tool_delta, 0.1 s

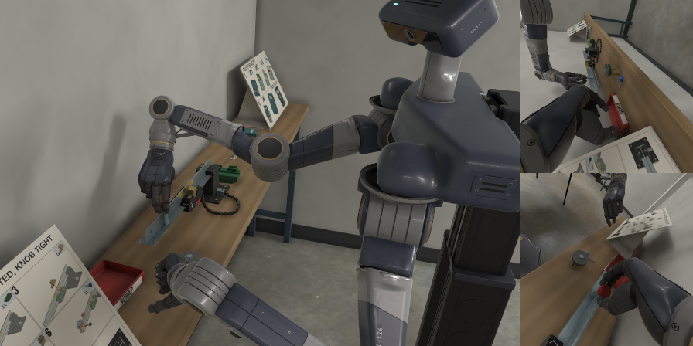R -210 583 989, 0 100 0, -6 0 -100, 19, tips 15 29 124, 24 62 125, 6 64 126, -10 43 56, -22 41 51. L -162 607 679, -69 71 18, -22 2 -97, 20, tips 15 -22 124, 15 -71 125, 7 -44 74, -10 -40 66, -21 -39 59. Base. Camera 721, 2 44 90, 100 -5 0

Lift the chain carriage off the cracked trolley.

R500499495500500479485t500520493i498491497m500491496r500500500l501499501 L500500500500500500501t500500500i500500500l499500500
